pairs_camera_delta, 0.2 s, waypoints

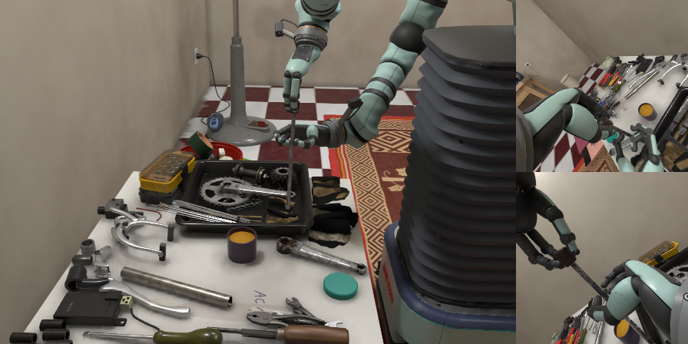R 62 -57 942, -44 42 -79, -90 -21 39, 9, tips 14 24 90, 14 55 91, 5 36 63. L 68 -132 914, -6 89 45, 30 -41 86, 12, tips 13 -26 104, 17 -50 105, 4 -52 105. Camera 969, 0 -89 -46

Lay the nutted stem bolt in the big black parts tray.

R: position x=+2 y=-1 z=+1 grip=+1 thumb thumb_x=+0 thumb_y=+0 thumb_z=+0 index index_x=+0 index_y=+1 index_z=+0 middle middle_x=+0 middle_y=+0 middle_z=+0 | L: position x=+0 y=+0 z=+0 grip=-12 thumb thumb_x=+1 thumb_y=-16 thumb_z=-5 index index_x=+0 index_y=+10 index_z=-3 middle middle_x=+0 middle_y=+7 middle_z=-3
